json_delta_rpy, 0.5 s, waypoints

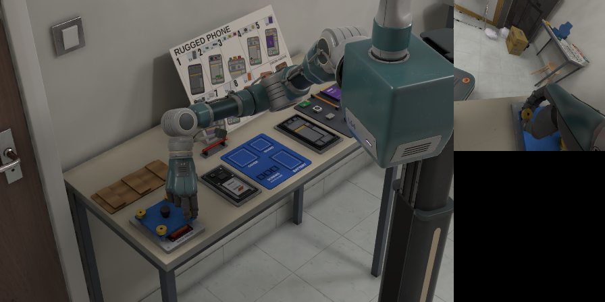R 429 -219 56, 0 -1 -100, 27 96 -1, 18, tips 13 29 124, 24 62 125, 6 63 125, -10 43 56, -22 42 51. Base. Camera 743 1048 1205, -25 -76 -60, -94 33 -2

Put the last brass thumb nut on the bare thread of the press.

{"arm": {"position": {"x": 0.2, "y": -1.6, "z": -0.4}, "rotation": {"roll": 0.1, "pitch": -0.6, "yaw": -54.0}, "grip": 0.04, "thumb": {"thumb_x": 2.6, "thumb_y": 10.8, "thumb_z": -2.7}, "index": {"index_x": -0.7, "index_y": -3.9, "index_z": -0.8}, "middle": {"middle_x": 0.7, "middle_y": -5.4, "middle_z": -2.2}, "ring": {"ring_x": -0.3, "ring_y": -0.5, "ring_z": 0.4}, "little": {"little_x": 0.6, "little_y": -0.7, "little_z": 0.3}}, "base": {"forward": 0.0, "left": -0.1, "turn_left": 0.0}}
